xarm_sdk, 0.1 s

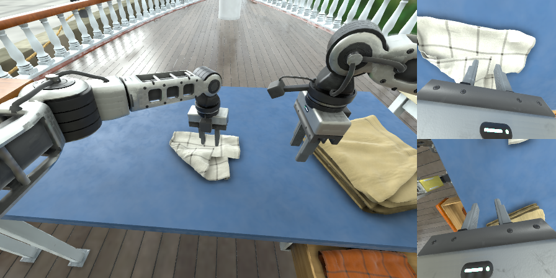R 393 -189 972, 0 0 -100, 100 -5 0, 36. L 532 12 847, -1 -5 -100, -19 -98 5, 36. Base. Head 2 45. Camera 121 3 1268, 71 3 -71, 4 -100 0
right.set_servo_cartesian([393.3, -189.0, 971.7, -179.9, -0.2, 87.4])
right.set_gripper_position(277)
left.set_servo_cartesian([532.2, 12.3, 846.6, 176.9, 0.0, -10.7])
left.set_gripper_position(276)
base.move(0.0, 0.0, 0.0)
head.move(2.1, 45.1)

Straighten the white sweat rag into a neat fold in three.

left.set_servo_cartesian([531.2, 13.3, 839.6, 176.9, 0.0, -10.6])
base.move(0.0, -0.1, 0.0)
